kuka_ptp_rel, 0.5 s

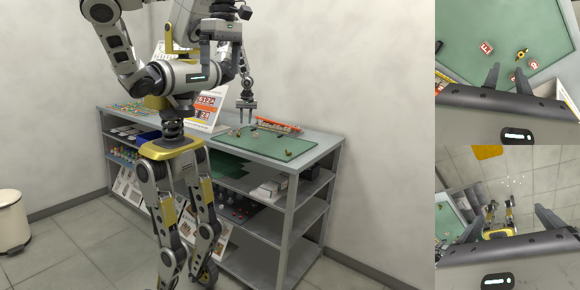R joints 148 38 -115 99 -45 99 -126, 364 -173 1268, 0 0 -100, 0 -100 0, 110. L joints 27 146 -104 136 -74 19 -84, 20 471 947, 1 0 -100, -82 -57 -1, 33. Torso joints 464. Base. Camera 839 -754 1326, -60 73 -34, 76 64 2

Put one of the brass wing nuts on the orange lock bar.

R: PTP_REL {A1 0.05, A2 -0.01, A3 0.03, A4 -0.08, A5 0.04, A6 0.10, A7 -0.03}
L: PTP_REL {A1 5.19, A2 -4.46, A3 -10.10, A4 2.76, A5 -34.57, A6 -2.46, A7 23.61}
